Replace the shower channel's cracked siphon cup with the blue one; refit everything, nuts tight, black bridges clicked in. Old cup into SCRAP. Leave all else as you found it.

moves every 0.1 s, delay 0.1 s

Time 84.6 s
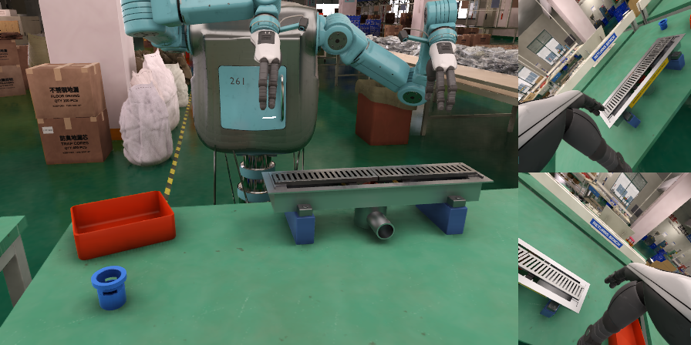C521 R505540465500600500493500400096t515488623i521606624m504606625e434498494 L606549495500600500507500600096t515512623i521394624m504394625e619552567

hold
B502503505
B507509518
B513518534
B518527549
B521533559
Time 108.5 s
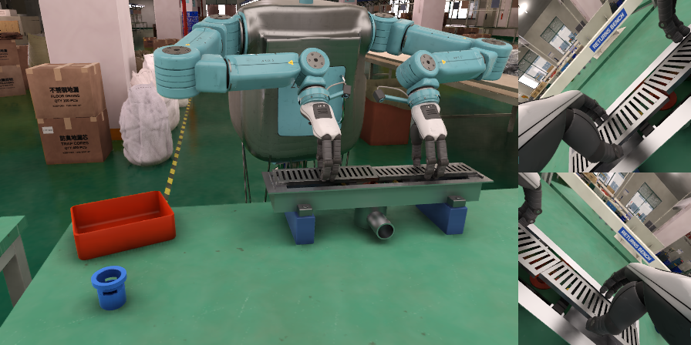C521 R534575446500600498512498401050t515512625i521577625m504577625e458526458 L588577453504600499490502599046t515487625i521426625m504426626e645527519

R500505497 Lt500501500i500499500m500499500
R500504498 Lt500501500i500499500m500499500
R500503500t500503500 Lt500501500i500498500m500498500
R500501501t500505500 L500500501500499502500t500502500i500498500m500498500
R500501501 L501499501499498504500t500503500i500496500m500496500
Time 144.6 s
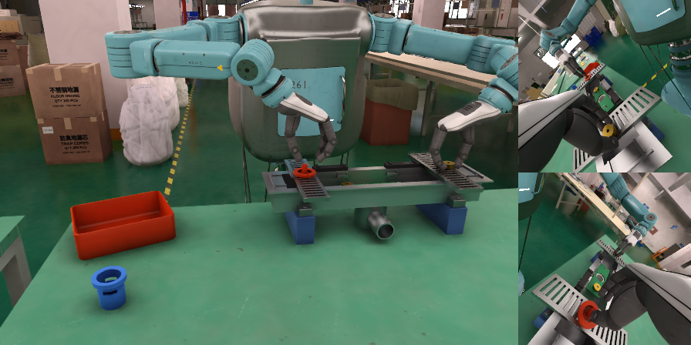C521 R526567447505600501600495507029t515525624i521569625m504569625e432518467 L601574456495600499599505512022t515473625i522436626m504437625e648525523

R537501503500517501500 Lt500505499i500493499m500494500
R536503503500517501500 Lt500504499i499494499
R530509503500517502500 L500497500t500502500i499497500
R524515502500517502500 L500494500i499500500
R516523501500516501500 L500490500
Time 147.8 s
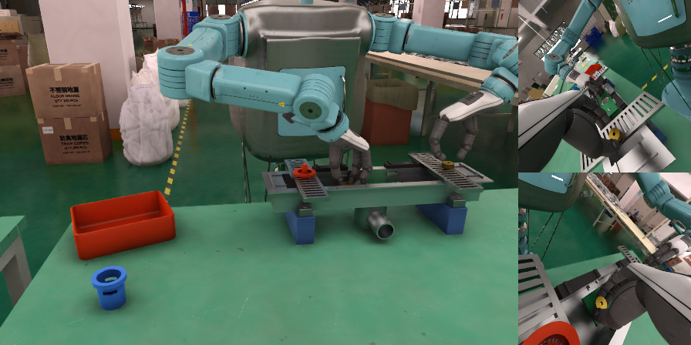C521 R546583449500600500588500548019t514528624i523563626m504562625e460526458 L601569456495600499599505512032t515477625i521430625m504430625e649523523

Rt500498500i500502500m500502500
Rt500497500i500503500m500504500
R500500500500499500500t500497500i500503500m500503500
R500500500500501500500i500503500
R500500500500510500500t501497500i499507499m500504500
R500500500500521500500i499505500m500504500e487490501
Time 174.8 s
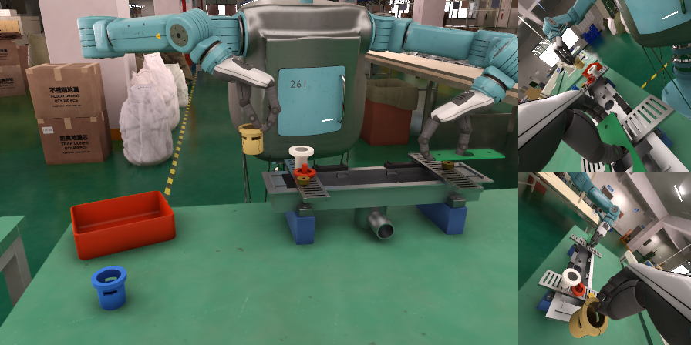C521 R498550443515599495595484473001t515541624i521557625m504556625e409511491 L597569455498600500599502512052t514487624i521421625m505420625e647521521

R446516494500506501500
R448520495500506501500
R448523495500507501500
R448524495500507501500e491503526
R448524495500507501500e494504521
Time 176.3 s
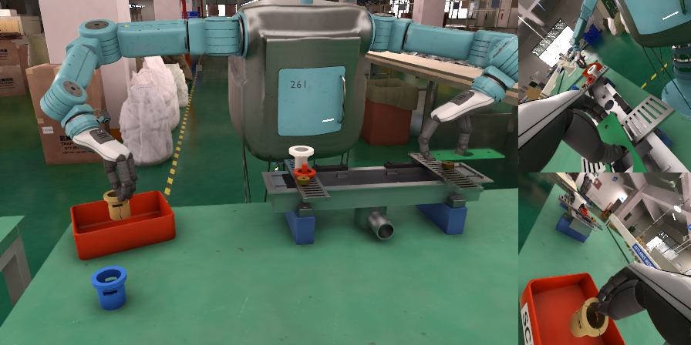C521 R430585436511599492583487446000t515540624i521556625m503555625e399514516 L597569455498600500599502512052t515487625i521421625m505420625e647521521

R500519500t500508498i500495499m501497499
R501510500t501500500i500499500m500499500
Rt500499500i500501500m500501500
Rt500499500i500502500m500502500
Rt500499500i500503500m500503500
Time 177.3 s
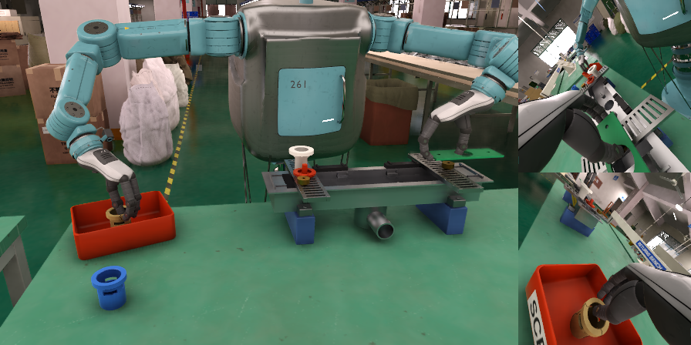C521 R430594436510599492583487446015t515533625i521563625m504562625e399515512 L597569455498600500599502512052t516487625i521421625m505420625e647521521

hold
Re500506503 Le500501500
hold
Re500508504
Re500509504
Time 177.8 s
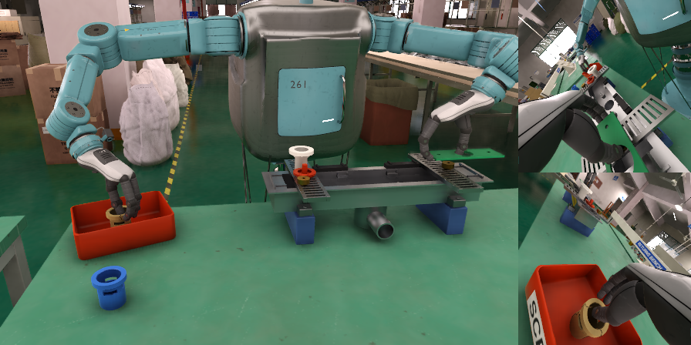C521 R430593435510599491583487446016t515531625i521562625m504563625e399517513 L597569455498600500599502512052t515487624i521421625m505420625e647522521

Re500510505 Le500501500
Re501510504
Re501511503
Re501512504
hold
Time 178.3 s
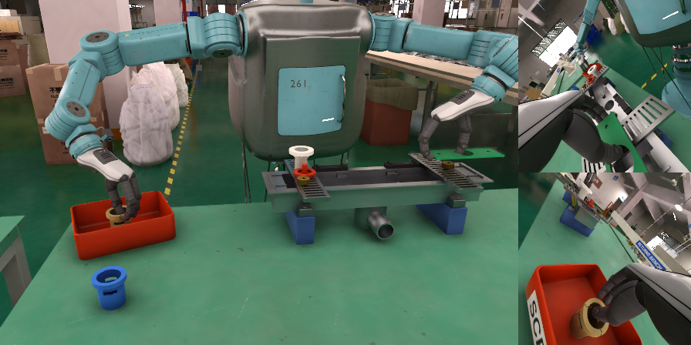C521 R430593436510599492583487446016t515531625i521562625m504563625e399522515 L597569455498600499599502512052t515487624i521421625m505420625e647521521

Re500507503
hold
hold
hold
hold
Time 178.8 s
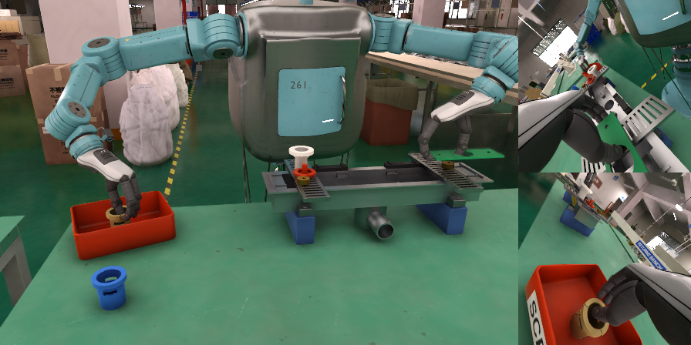C521 R430593436510599492583487446016t515531625i521562625m504563625e399525517 L597569455498600499599502512052t515487624i521421625m505420625e647522521

R500499500
R499492500
R500486499t501498500i500502500m500502500e499495501
R501486492501504500500t501492500i500507500m500507500e499488497
R504491484501509500500t500487500i500513500m500512500e500485488
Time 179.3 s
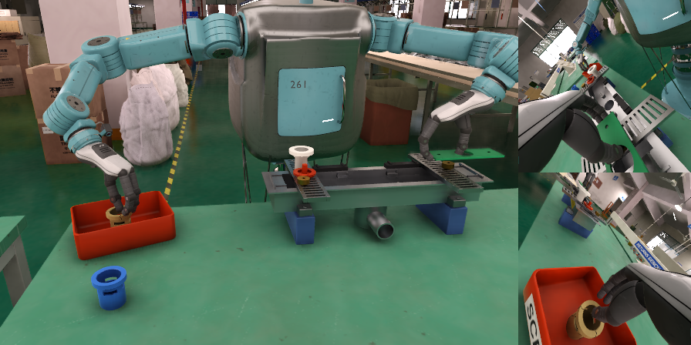C521 R430590435510599492583487445018t515530625i521563625m504564625e399524517 L597569455498600500599502512052t515487624i521421625m505420625e647522521

R505496475502513500500t500484500i500516500m500516500e502484481
R506498468502516501500t500482499i500517500m500517500e504484475
R506500465502518501500i500512500e507487473
R506500465502519501500
R506500465502519501500t500497500
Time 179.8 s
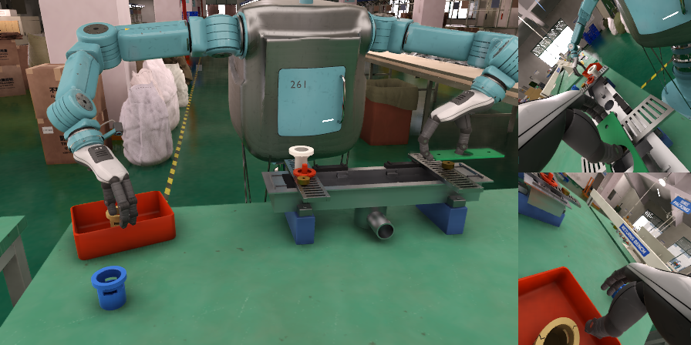C521 R433588420507600493565490425062t515508624i521586625m504585625e401516507 L597569455498600500599502512052t515487624i521421625m505420625e647522521

R506500465502518501500
R507500465502518501500e514497473
R506500465502518502500e516498471
R506500465502519502500e518498471
R506499465502519501500e520499471
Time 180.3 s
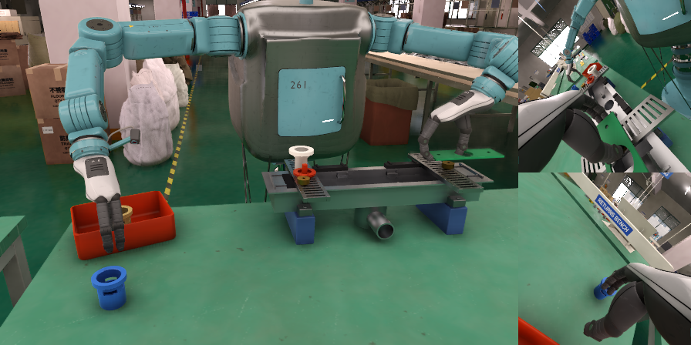C521 R436588402503600496537495407065t515506624i521587625m504586625e408513492 L597569455498600500599502512052t515487624i521421625m505420625e647522521

R506501466502519501500e523499470
R506501466502518501500
R505499470501516501500
R503500477501512501500
R501500487500507501500
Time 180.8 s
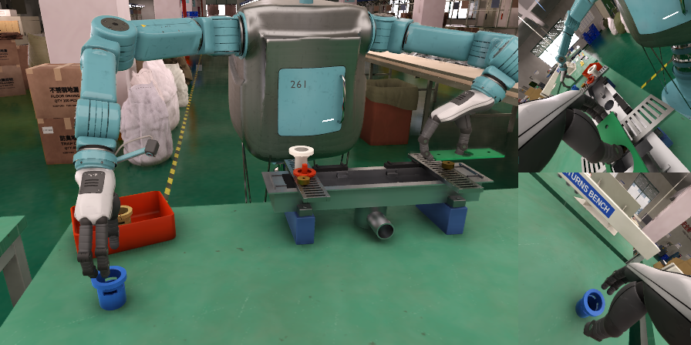C521 R439588385501600499507499400065t515506624i521587625m504586625e421513476 L597569455498600500599502512052t515487624i521421625m505420625e647522521

hold
hold
R500500500500500500500
R500500500
hold
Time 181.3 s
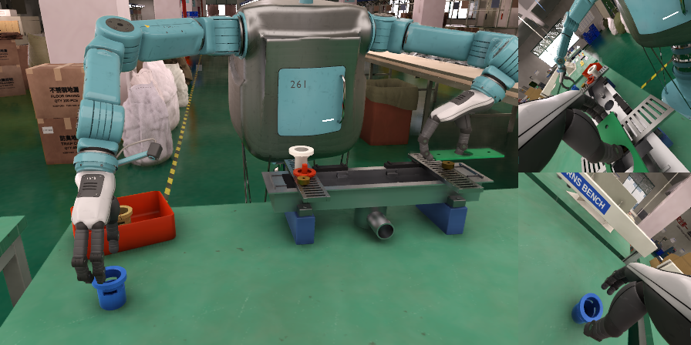C521 R440588383500600499503499400065t515506624i521587625m504586625e424513473 L597569455498600500599502512052t515487624i521421625m505420625e647522521

R500503500
R500510500
R501515499
R501516499
R501512500
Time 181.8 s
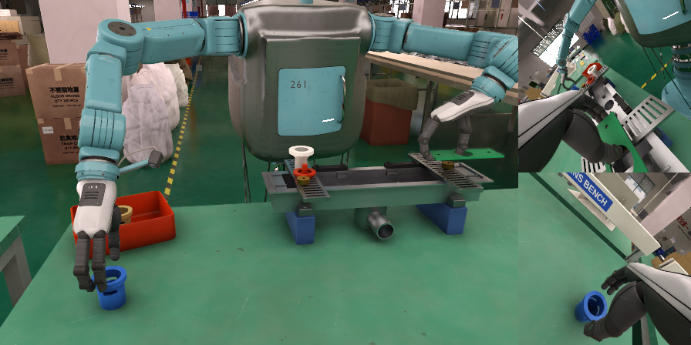C521 R440593383500600499503499400065t515506624i521587625m504586625e425515473 L597569455498600500599502512052t515487624i521421625m505420625e647522521

hold
R500501500
hold
Rt500506500i500494500m501494500
Rt500512500i500489500m501489500
Rt500512500i500488500m500488500
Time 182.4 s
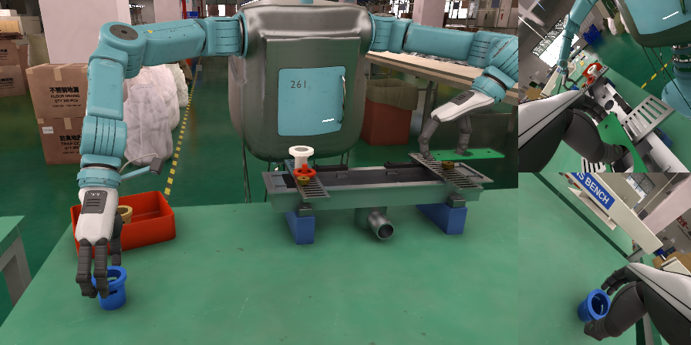C521 R440595383500600499503499400059t515509624i521583625m504583625e426516472 L597569455498600500599502512052t515487624i521421625m505420625e647522521

Rt500511500i500490500m500495500
Rt500499500i500499500m500500499
Rt500505499i499497499m500499499
Rt501511499i499494499m500497499
Rt501514498i499492498m500496499
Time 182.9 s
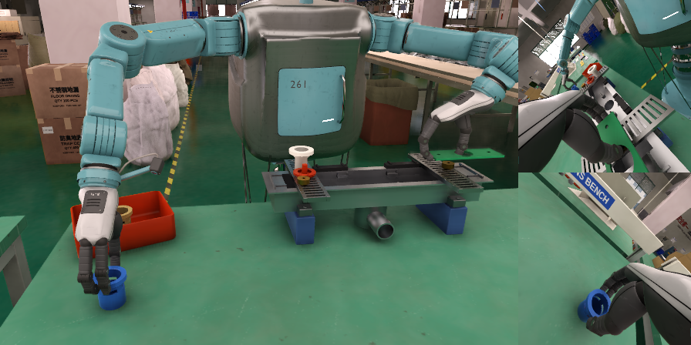C521 R440595383500600499503499400048t515514624i521577625m504577625e426516472 L597569455498600500599502512052t515487624i521421625m505420625e647522521

R501497500i500492499
R502490501500499500500t501514498i500490499m500494499
R510484506500496500500
R521480512500492500500e490486508
R532478517500489500500e490483509
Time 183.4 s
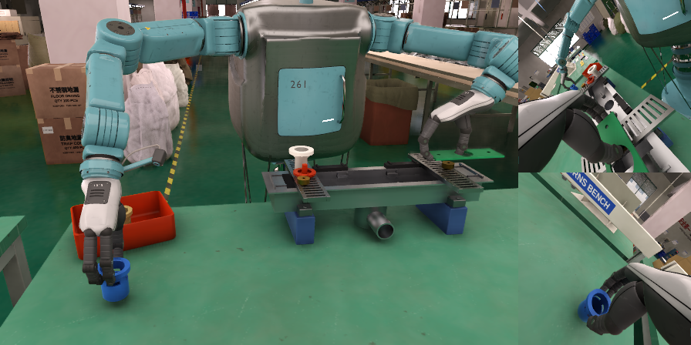C521 R443590385500600499507499400046t515515624i521577626m504576625e424514473 L597569455498600500599502512052t515487624i521421625m505420625e647522521

R539475521500487500500
R542474523501486500500
R542474523501486500500
R542474522501485499500
R542474523500485499500
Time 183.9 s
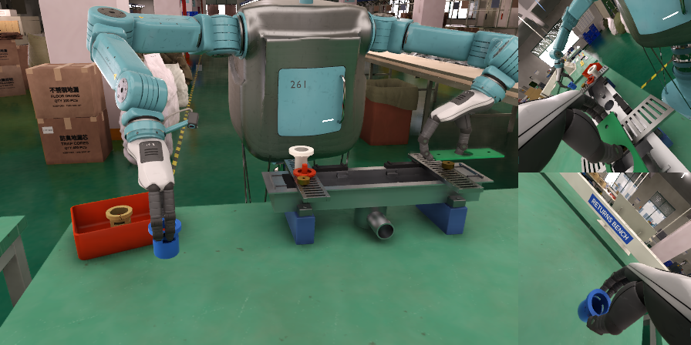C521 R463577396500600499531499405046t515515624i521577626m504576625e419508478 L597569455498600500599502512052t515487624i521421625m505420625e647522521

R542474523500485500500
R541474523501485500500e503488498
R542473522501485500500e506486495
R542474522500486500500e507488495
R543477523500486499500e509489494
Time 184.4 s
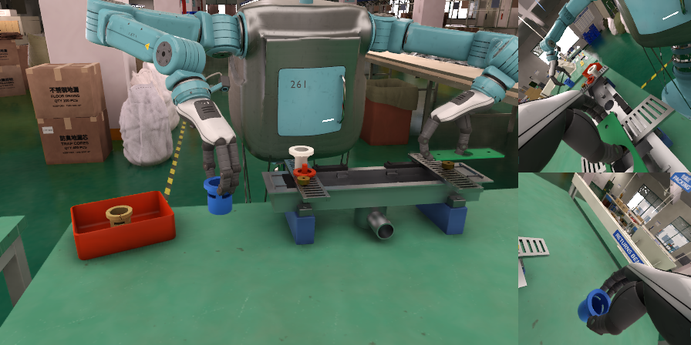C521 R485563408500600499555500417046t515515624i521577626m504576625e420502478 L597569455498600500599502512052t515487624i521421625m505420625e647522521

R544479524501485499500
R545484525501485500500
R547488525500485500500
R547494526500485500500t500513498m501495499
R547497526500485499500e524491485
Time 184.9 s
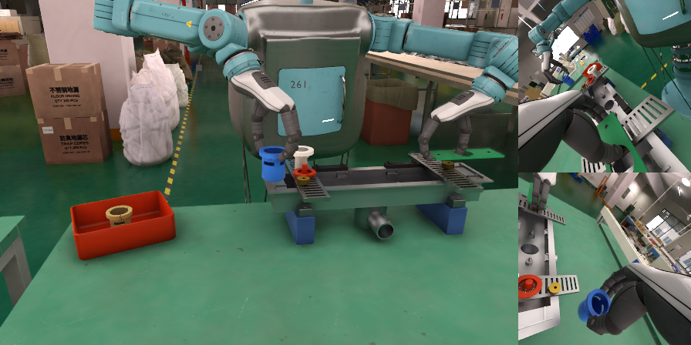C521 R509554422500600499575500434046t515515624i521577626m504576625e426497473 L597569455498600500599502512052t515487624i521421625m505420625e647522521

R548499525501485499500
R548500525500486500500
R548500526500486500500
R547500526500485499500e535495485
R547500526500485499500e537496486
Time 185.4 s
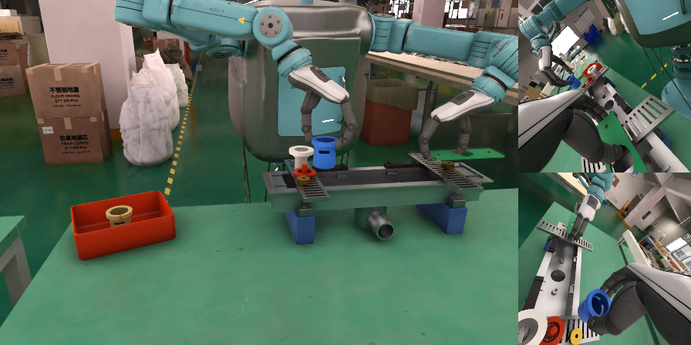C521 R534554436500600500590500456046t515515624i521577626m505576625e441494465 L597569455498600500599502512052t515487624i521421625m505420625e647522521

R547501526500485500500e539498487
R546504525500485500500e539502488
R542508523500484499500e538506490
R533517517500485499500
R520527510500487499500
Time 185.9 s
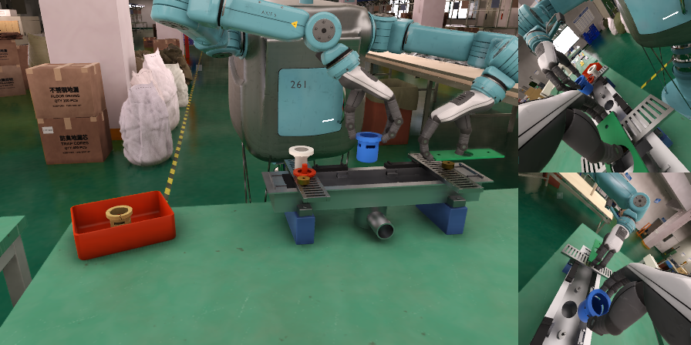C521 R557557449500600500599500483046t515515624i521577626m505576625e461493459 L597569455498600500599502512052t515487624i521421625m505420625e647522521

R509533505501490500500
R502533502500493500500
R500529500500495500500
R500524500
R500516500e503506499
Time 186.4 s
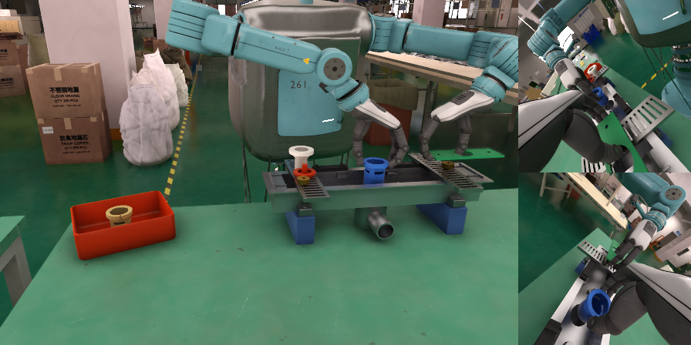C521 R561572451500600500600500498046t515515624i521577626m505576625e467504456 L597569455498600500599502512052t515487624i521421625m505420625e647522521

hold
hold
Li500512499m499508498
hold
R499501500
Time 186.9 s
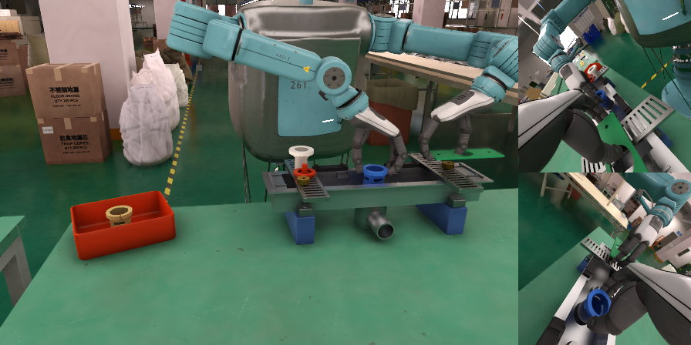C521 R561575451500600500600500498046t515515624i521577626m505576625e468506456 L597569455498600500599502512052t515487624i521420626m504420625e647522521

R500506500501500500500
R500511500502500500500
R500515500
R500517500
R500518500
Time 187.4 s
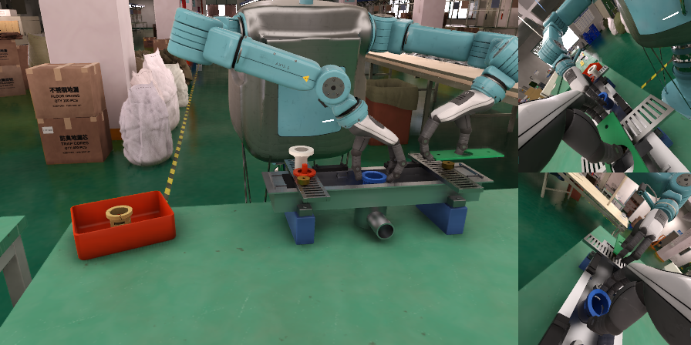C521 R561580451500600502600500498046t515515624i521577626m505576625e468509456 L597569455498600500599502512052t515487624i522420626m504420625e647522521

R500517500
R500516500
R500514500
R500508500
hold
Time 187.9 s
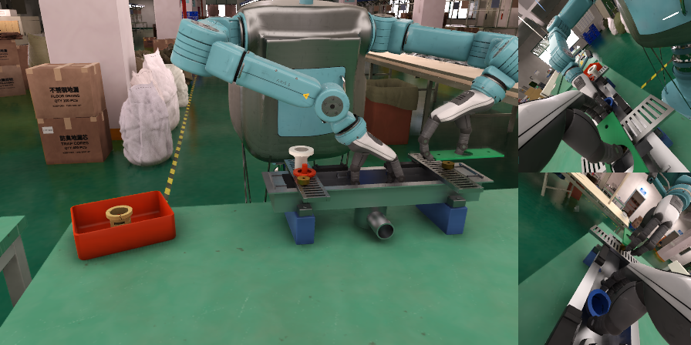C521 R561588451500600502600500498046t515515624i521577626m505576625e470514456 L597569455498600500599502512052t515487624i522420626m504420625e647522521

hold
R500501500t501511499i499493499m500497500
Rt500504500i500498500m500499500
Rt500499500i500501500m500501500
Rt500499500i500501500m500502500
Rt500499500i500502500m500502500
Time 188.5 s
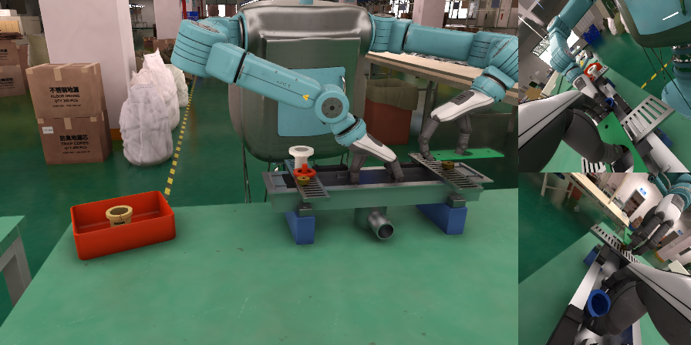C521 R561589451500600502600500498049t515513624i521578626m505576625e470515456 L597569455498600500599502512052t515487624i522420626m504420625e647522521

Rt500498500i500503500m500503500
Rt500496500i500504500m500505500
R500499500i500504500e501496500
R500490500t500496500i500504500m500504500e500491500
R500481500t500499500e499488500
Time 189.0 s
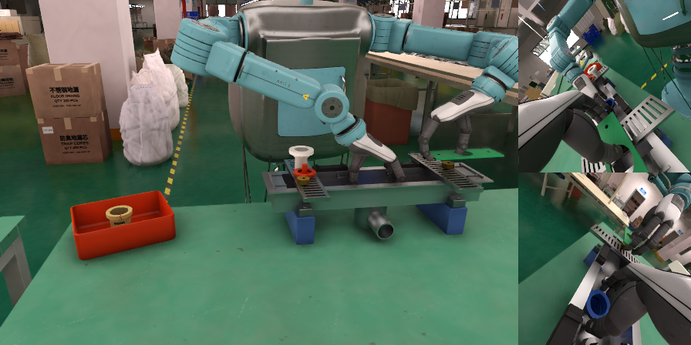C521 R561588451500600502600500498057t515510624i522582626m504581625e470514456 L597569455498600500599502512052t515487624i522420626m504420625e647522521

R500477500t500501500i500501500m500501500
R500477500t500499500i500502500m500503500
R500468500
R499459500t500499500
R494460501e491479503
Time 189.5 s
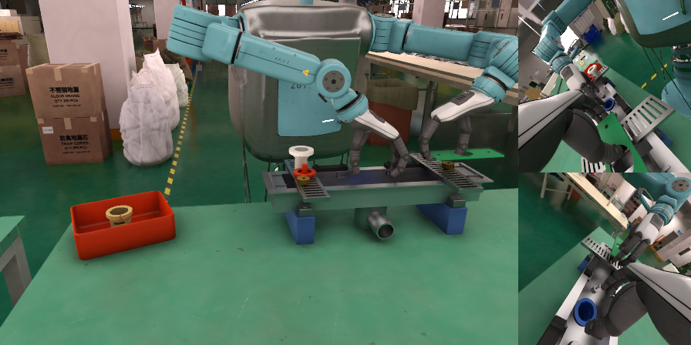C521 R561574451500600502600500498062t515508624i522585626m504585625e468507456 L597569455498600500599502512052t515487624i522420626m504420625e647522521

R486468503e485482504 Lt500479497i499513498
R472479506e470485507
R458488508499500500500
R450495509
R449498509
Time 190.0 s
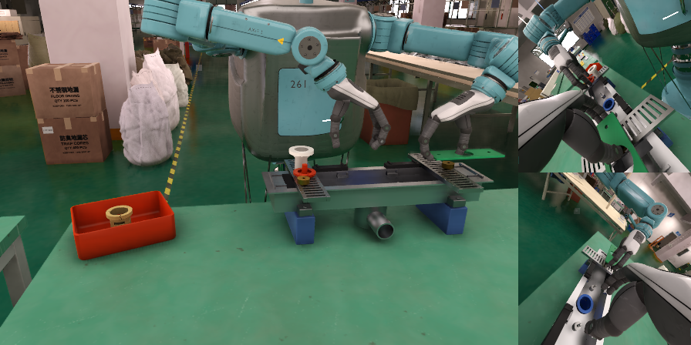C521 R547561453501600501600499498062t515508624i522585626m504585625e455499459 L597569455498600500599502512052t515487624i521421625m504420625e647522521

R450500509500500500500
R452501509
R462502507e466504520
R475503505500500501500
R489503502
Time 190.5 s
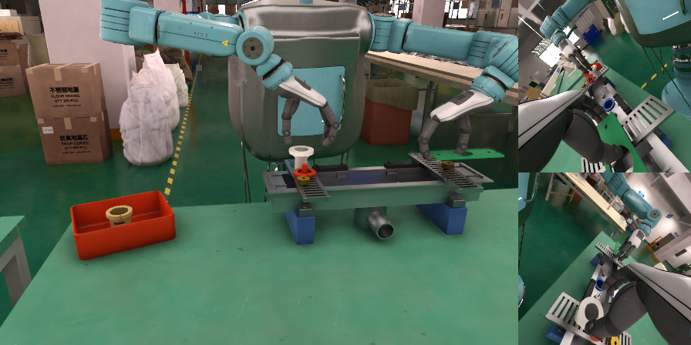C521 R523561457501600500600499498062t515508624i522585626m504585625e431502469 L597569455498600500599502512052t515487624i521421625m504420625e647522521

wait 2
R500500500
hold
R500502500
R500506500
R501510499
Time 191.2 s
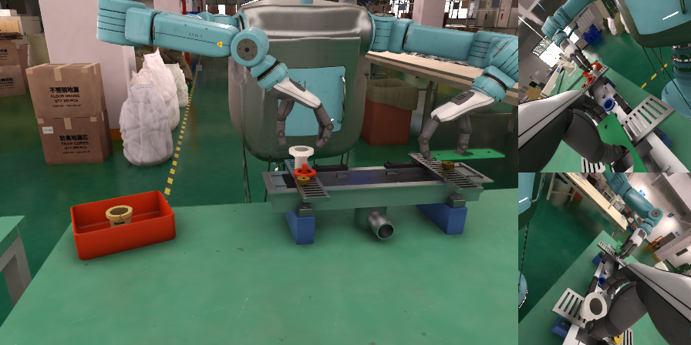C521 R522562457500600500600500498062t515508624i522585626m504585625e428502471 L597569455498600500599502512052t515487624i521421625m504420625e647522521

R501511499
R501509500
R500504500
hold
hold
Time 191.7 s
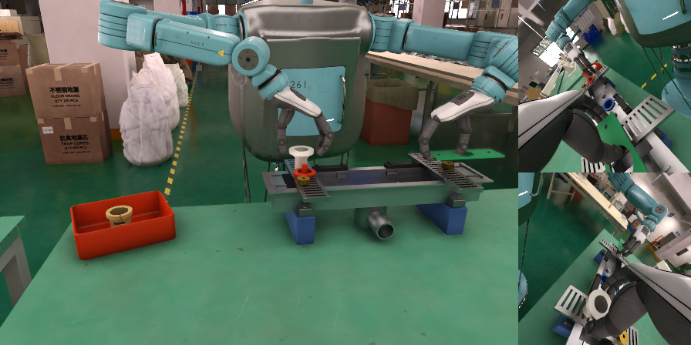C521 R522567457500600500600500498062t515508624i522585626m504585625e429504470 L597569455498600500599502512052t515487624i521421625m504420625e647522521

Rt500505500i500495500m500495500
Rt500511500i500489500m500489500
Rt500512500i500489500m500488500
Rt500506500i500497500m500494500
Rt501503500i499499500m500502500
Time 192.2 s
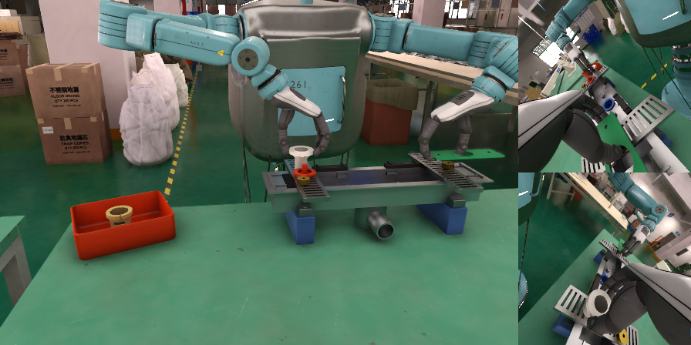C521 R522566457500600500600500498047t515515625i522577626m504577625e429504470 L597569455498600500599502512052t515487624i521421625m504420625e647522521

Rt501509499i499496499m500501499
Rt501512498i499493499m500498499
hold
R500496500t500513498i500489498m500494499
R500488500
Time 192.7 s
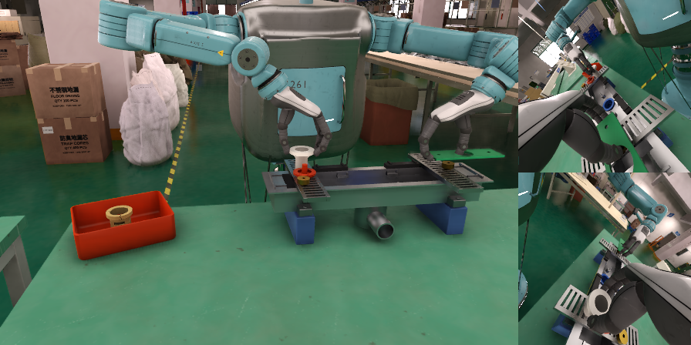C521 R522566457500600500600500498046t515517624i521578626m504578625e429504470 L597569455498600500599502512052t515487624i521421625m504420625e647522521

R505483499
R512484498
R525489495
R540495493e536488480
R550499491
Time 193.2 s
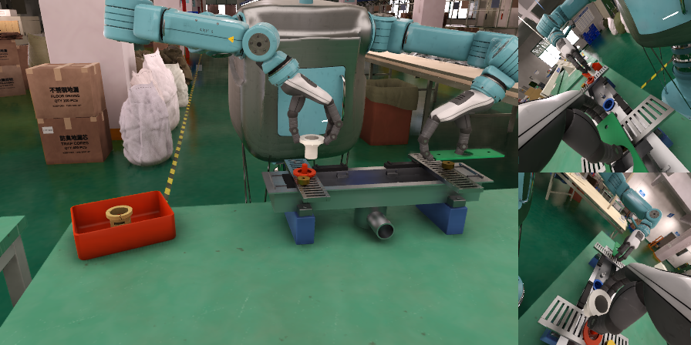C521 R529560456500600500600500498046t515516624i522577625m504577625e433501468 L597569455498600500599502512052t515487624i521421625m504420625e647522521

R553500490
R552501491
R549502491e548499488
R540508493
R525519496
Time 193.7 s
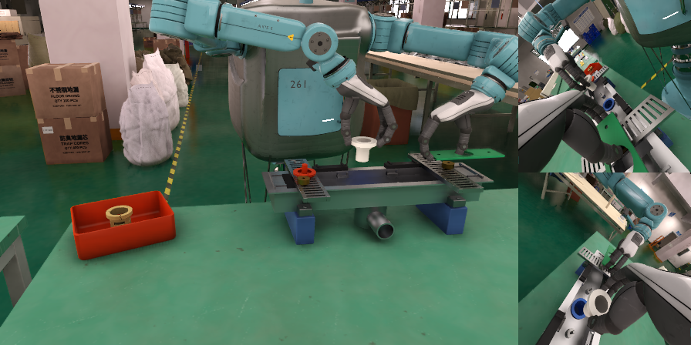C521 R556560451500600500600500498046t515516624i522577625m504577625e459498458 L597569455498600500599502512052t515487624i521421625m504420625e647522521

R511527498
R503528498
R500525499 L500499500
R500521500
R499515500
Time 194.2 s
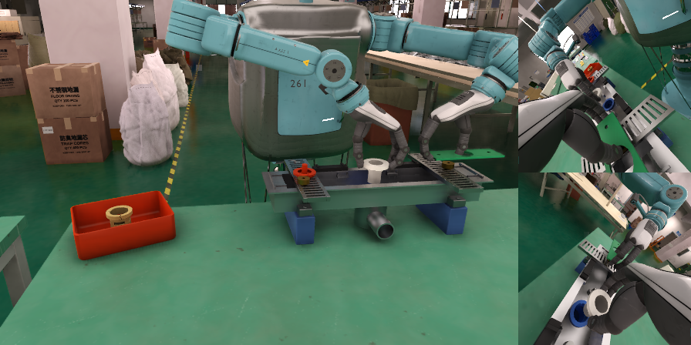C521 R561573451500600500600500498046t515516624i522577625m504577625e467505456 L597569455498600500599502512052t515487624i521421625m504420625e647521521

R499508500e502501499
R500502500
hold
hold
hold
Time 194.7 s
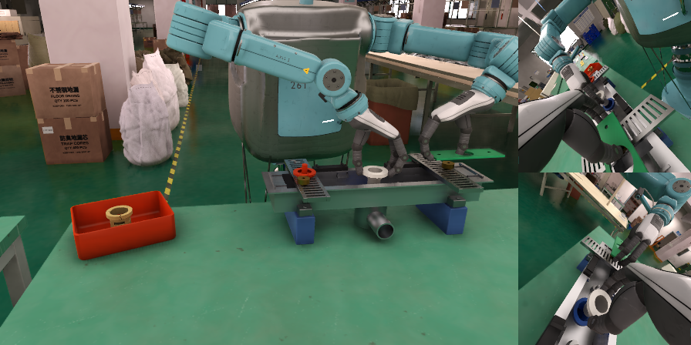C521 R561576451500600500600500498046t515516624i522577625m504577625e468506456 L597569455498600499599502512052t515487624i521421625m504420625e647522521

hold
R500507501499500500500
R500514503
R500519502
R500521501
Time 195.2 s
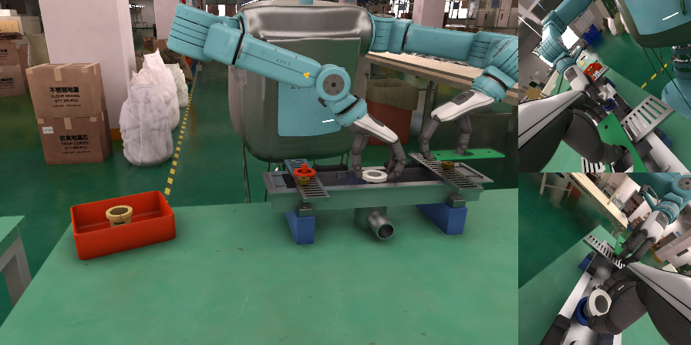C521 R561580451500600499600500498046t515516624i522577625m504577625e469507456 L597569455498600500599502512052t515487624i521421625m504420625e647522521

R500520500
R499517500
R500510500
R500504500
hold
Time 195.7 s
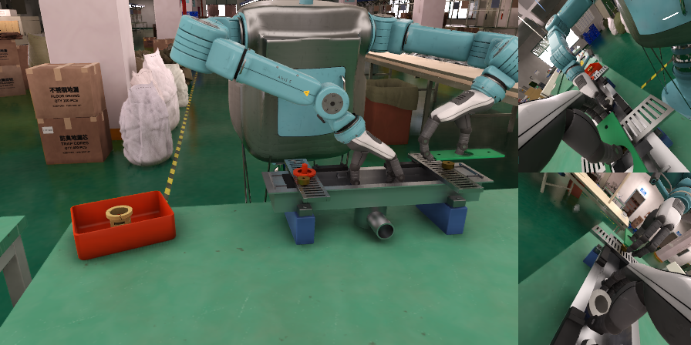C521 R561588451500600499600500498046t515516624i522577625m504577625e470513456 L597569455498600500599502512052t515487624i521421625m504420625e647522521

hold
Rt500507500i500495500m500498500
R500501500t500499500i500499500m500499500
Ri500501500m500501500
Rt500499500i500502500m500502500
Rt500499500i500502500m500503500
Rt500498500i500503500m500503500
R500500500t500497500i500503500
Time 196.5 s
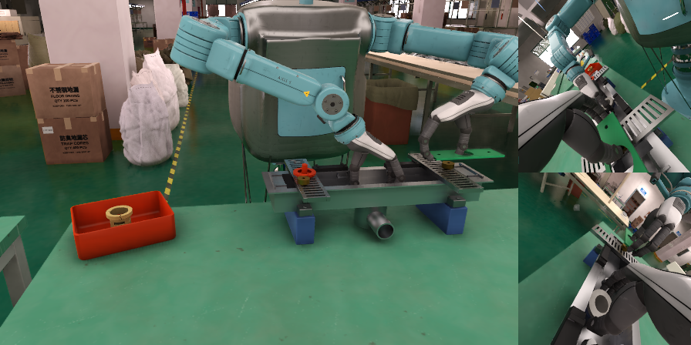C521 R561588451500600499600500498052t514513625i522580625m504580625e470513456 L597569455498600500599502512052t515487624i521421625m504420625e647522521

R500497500m500502500
R500489500e499490501
R500481500t501500500
R500478500i499501500
R500478500t501503500i499497500m500497500
R500474499500499500500t500508500i500491500m500492500
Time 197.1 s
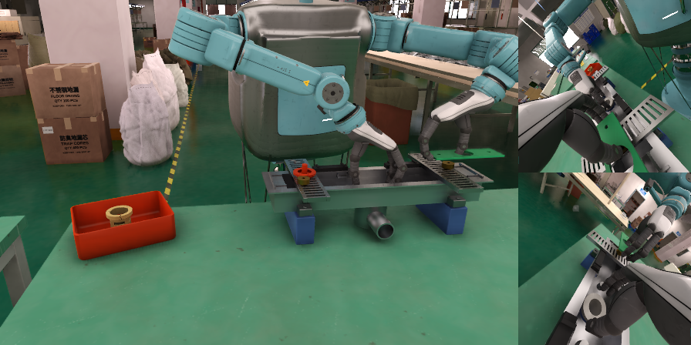C521 R561582451500600499600500498056t515511625i522582625m504582625e469509456 L597569455498600500599502512052t515487624i521421625m504420625e647522521

R498471499t500502500i500499500m500499500 L498499500
R488475495500498499500t500506500i500497500m500499500 L490499499
R476483490500497499500t500503500i500496500m500496500 L479500498
R463491485501496499500t500504500m500495500e464501506 L463500496
R455496482501496499500t500505500i500495500m500495500 L451500495e483498480
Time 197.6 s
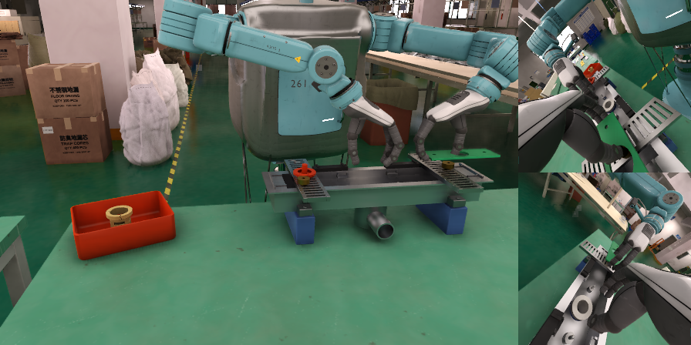C521 R556569449501600499600499501043t515518625i521576626m504577625e462504457 L593569454498600499599502512052t515487624i521421625m504420625e646522519

R452499480500496499500t500503499i500498499m500499500 L444499494499500500500e478497477
R452500480500495499500t500508499i500495499m500498500 L443499494e475498476
R453501480501495498500t500501500i500499500m500499500 L443500494e472500477
R455502481501495498500t500505499i500497500m500498500 L445502495e469500477
R465502486t500498500i500502500m500499500 L451506495e471501481
